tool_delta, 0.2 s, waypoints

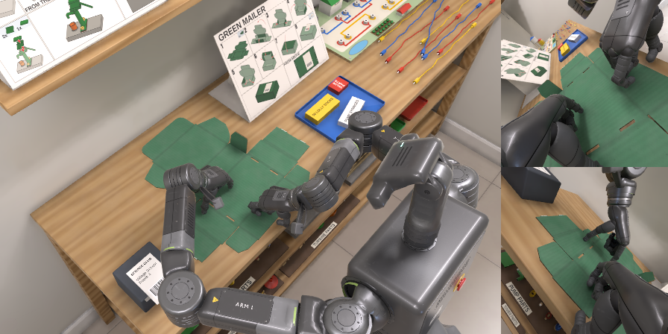R 72 1194 697, -8 100 3, -92 -8 39, 28, tips 16 17 107, 16 76 108, 6 44 74, -10 40 66, -22 39 59. L -70 1184 763, 0 100 3, -64 2 -76, 68, tips 16 11 123, 15 -99 125, 6 -44 74, -10 -40 66, -22 -39 59. Base. Camera 2018, 1 81 59, 100 -2 0

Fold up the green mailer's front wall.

R506503509500500500501t500500500i500500500m500500500r500500500l500500500 L504503522499502501485t502495501i503510502m500500500r500500500l500500500 B500500500
